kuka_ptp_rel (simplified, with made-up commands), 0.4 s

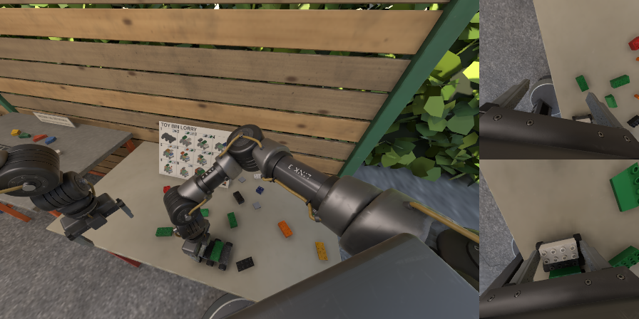R joints 82 -11 -117 96 -66 -10 -39, 375 41 48, 1 0 -100, 82 -57 0, 78. L joints 110 38 -128 115 -61 4 -166, 473 295 190, 0 0 -100, 52 -85 0, 110. Torso joints 792. Base. Camera 128 -27 712, 68 -24 -70, -33 -94 0

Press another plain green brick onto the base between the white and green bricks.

R: PTP_REL {A1 3.94, A2 3.18, A3 1.85, A4 4.98, A5 -1.08, A6 1.98, A7 -2.70}
R: GRIP(80.7)
L: PTP_REL {A1 -0.04, A2 -0.15, A3 0.02, A4 -0.14, A5 -0.01, A6 0.08, A7 0.03}
